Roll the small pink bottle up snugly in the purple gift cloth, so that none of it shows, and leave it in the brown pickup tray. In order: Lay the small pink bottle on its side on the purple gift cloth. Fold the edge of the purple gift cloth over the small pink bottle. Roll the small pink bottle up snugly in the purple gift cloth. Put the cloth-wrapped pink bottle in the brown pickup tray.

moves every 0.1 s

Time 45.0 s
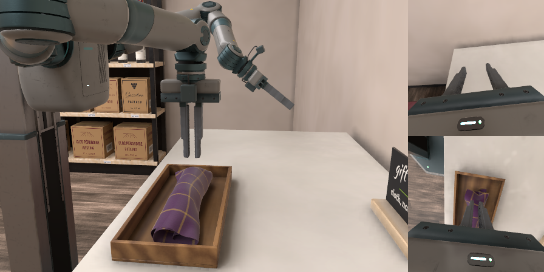C514 R493562447500600500599500487014e441485383 L577551561579562495494500400060e506469638

R490497432
R490499431
R490499431
R490499431e456507487
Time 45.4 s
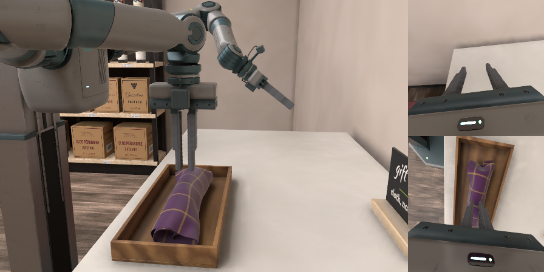C514 R491562423500600501599500487014e422488376 L577551561579562495494500400060e506470638

R490499431
R490499431
R490500432
R490506437
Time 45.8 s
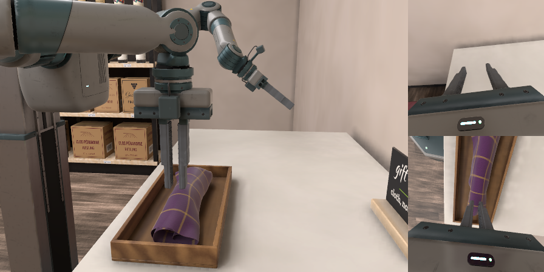C514 R487562400500600501599500487014e408491373 L577551561579562495494500400060e506470638

R491515446
R494525465
R497532485
R500535499
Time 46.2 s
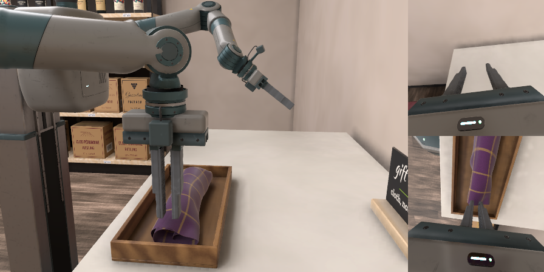C514 R486571388500600500599500487014e402494372 L577551561579562495494500400060e506470638

R500533504
R499516500
R498493493499500500503
R498468492500500500503
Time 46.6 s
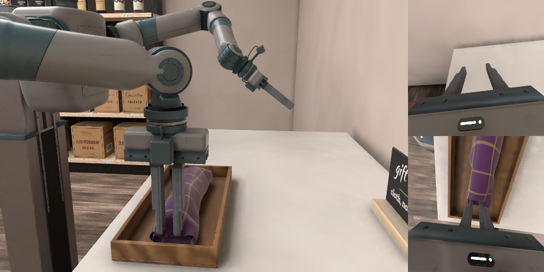C514 R486575387500600500599500487017e403496372 L577551561578562495494500400060e506470638

R497451496500500500526e496489500
R493444504e494488500
R489442512500500500540e494488500
R484444518500500500533e493491500
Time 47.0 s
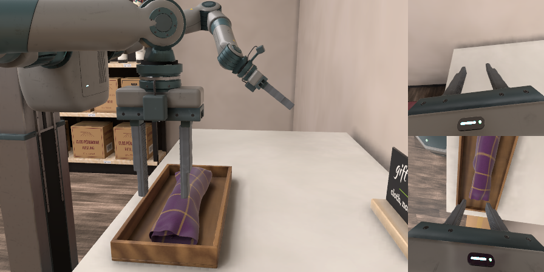C514 R483557389500600500599500487073e400492372 L577551561578562495494500400060e506470638

R481446522500500500540e493492500
R481451522500500501523e496492500
R482457519e498493500
R487470514500500501500e500495500
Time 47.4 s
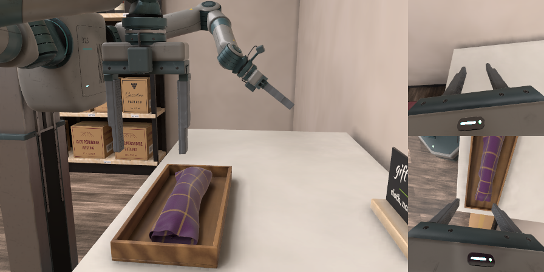C514 R478541395500600500599500487100e397490372 L577551561579562495494500400060e506469638

Re503496501
hold
hold
hold
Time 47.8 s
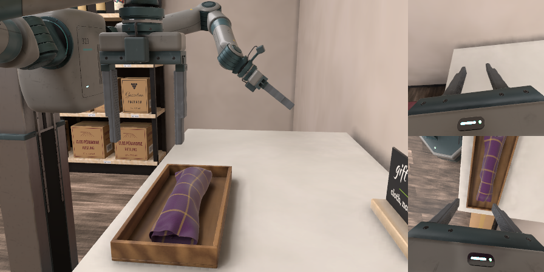C514 R477539396500600500599500487100e397489372 L577551561579562495494500400060e506470638

hold
hold
hold
hold
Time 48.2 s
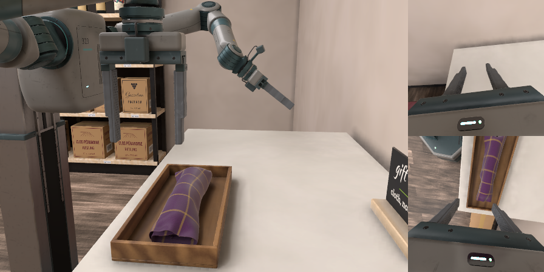C514 R477539396500600500599500487100e397489372 L577551561579562495494500400060e506470638

hold
hold
hold
hold
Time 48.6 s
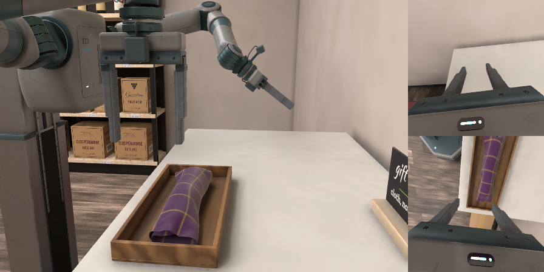C514 R477539396500600500599500487100e397489372 L577551561579562495494500400060e506470638

done
